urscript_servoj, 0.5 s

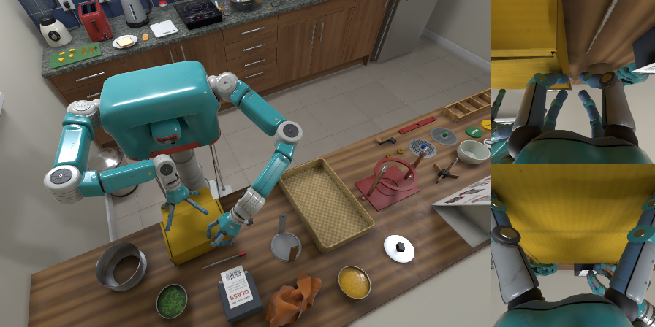R joints 90 26 -85 111 61 -80 52, 412 4 970, 42 8 -90, 50 81 30, 126, tips 0 -102 102, 103 0 101, 0 102 102, -102 0 102. L joints 62 47 -62 86 -76 49 93, 542 93 965, 15 -70 -70, 61 62 -49, 30, tips 0 21 123, 19 0 122, 0 -22 123, -22 0 123. Torso joints 486. Base. Camera 923 169 1870, -60 10 -80, 25 97 -6
servoj([1.5643, 0.4496, -1.4798, 1.9361, 1.0719, -1.4041, 0.9115]) # right
rq_move(0) # right
set_thumb([0.000, -0.102, 0.102]) # right
set_index([0.103, 0.000, 0.101]) # right
set_middle([0.000, 0.102, 0.102]) # right
set_ring([-0.102, 0.000, 0.102]) # right
servoj([1.0897, 0.8140, -1.0794, 1.4925, -1.3339, 0.8532, 1.6148]) # left
rq_move(195) # left
set_thumb([0.000, 0.021, 0.123]) # left
set_index([0.019, 0.000, 0.122]) # left
set_middle([0.000, -0.022, 0.123]) # left
set_ring([-0.022, 0.000, 0.123]) # left
set_torso([0.486])
set_base([0.000, 0.000, 0.0000])

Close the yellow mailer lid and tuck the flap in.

servoj([1.5065, 0.4051, -1.5970, 2.0125, 0.7728, -1.4419, 1.0906]) # right
set_thumb([0.000, -0.106, 0.096]) # right
set_index([0.106, 0.000, 0.097]) # right
set_middle([0.000, 0.105, 0.098]) # right
set_ring([-0.105, 0.000, 0.098]) # right
servoj([1.0841, 0.8162, -1.0858, 1.5030, -1.3443, 0.8417, 1.6289]) # left
set_index([0.029, 0.000, 0.125]) # left
